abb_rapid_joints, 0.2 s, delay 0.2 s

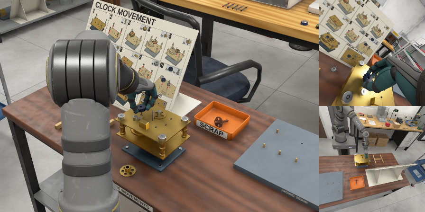R joints -35 14 7 108 -51 40 93, 459 258 130, 7 10 -99, 97 -24 4, 18, tips 13 22 105, 21 54 106, 6 53 105. Torso joints 532. Base. Camera -143 -296 702, 63 52 -57, 63 -78 -1
MoveAbsJ [-35.4,14.2,7.3,108.3,-51.1,40.3,93.3], vmax, fine, tool0;
g_MoveTo 18.5;
Set_thumb [13.0,22.1,104.8];
Set_index [20.5,53.7,105.5];
Set_middle [5.5,52.7,105.2];
Set_torso [531.5];
Set_base [0.0,0.0,0.0];

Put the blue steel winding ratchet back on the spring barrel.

MoveAbsJ [-35.3,14.3,7.2,108.8,-51.5,39.4,93.2], vmax, fine, tool0;
g_MoveTo 3.7;
Set_thumb [14.0,32.1,102.6];
Set_index [19.4,47.9,103.9];
Set_middle [5.4,49.4,104.1];
Set_base [-0.1,-0.1,0.0];
